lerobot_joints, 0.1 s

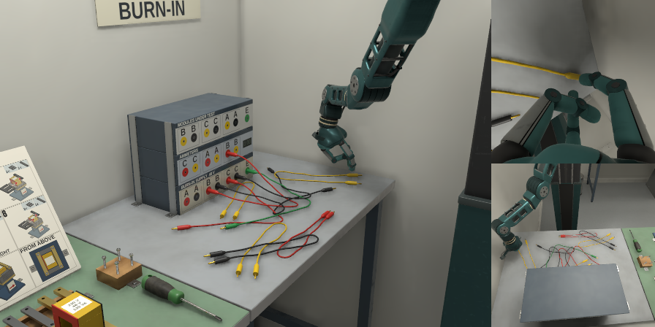R joints 44 33 47 10 -78 102, 369 -353 887, -42 -27 -87, -73 -46 50, 30, tips 0 30 106, 17 10 152, -18 10 152. Torso joints 836. Base. Camera -239 1079 1441, 55 -77 -34, -82 -58 -1
{"j1.pos": 44.0, "j2.pos": 32.9, "j3.pos": 47.1, "j4.pos": 10.0, "j5.pos": -77.8, "j6.pos": 101.8, "grip.pos": 20, "thumb_x.pos": 0.0, "thumb_y.pos": 29.6, "thumb_z.pos": 106.0, "index_x.pos": 17.1, "index_y.pos": 9.9, "index_z.pos": 152.2, "middle_x.pos": -17.6, "middle_y.pos": 10.2, "middle_z.pos": 152.3, "t1.pos": 835.6, "forward.pos": 0.0, "left.pos": 0.0, "turn_left.pos": 0.0}

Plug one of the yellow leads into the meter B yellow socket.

{"j1.pos": 44.0, "j2.pos": 32.7, "j3.pos": 47.3, "j4.pos": 10.0, "j5.pos": -77.8, "j6.pos": 101.6, "grip.pos": 20, "thumb_x.pos": 0.0, "thumb_y.pos": 29.5, "thumb_z.pos": 106.1, "index_x.pos": 17.1, "index_y.pos": 10.0, "index_z.pos": 151.7, "middle_x.pos": -17.2, "middle_y.pos": 10.2, "middle_z.pos": 152.1, "t1.pos": 835.6, "forward.pos": 0.1, "left.pos": 0.0, "turn_left.pos": 0.0}
